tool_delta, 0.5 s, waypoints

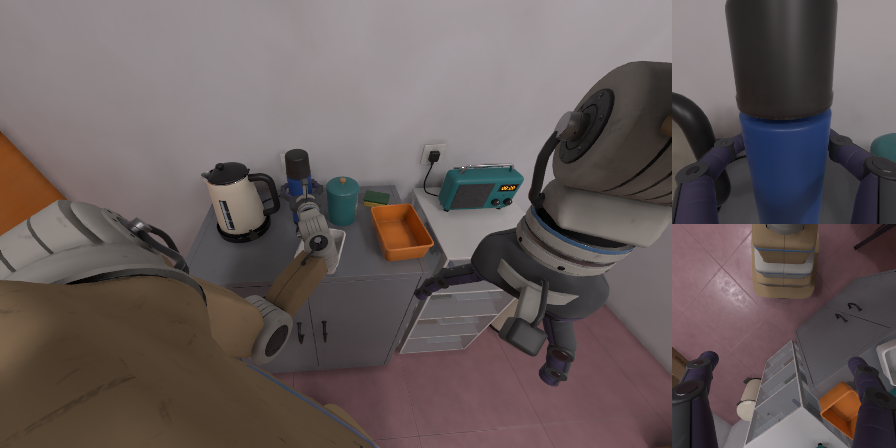R 172 292 124, 0 100 0, -75 0 66, 126, tips 0 -74 146, 0 74 147. L -118 447 648, -27 9 96, 96 0 27, 65, tips 0 43 146, 0 -38 146. Camera 605, 0 69 72, 100 0 0

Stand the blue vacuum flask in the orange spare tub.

R500500500500500500500 L558504473500500499484t500469493i500542486
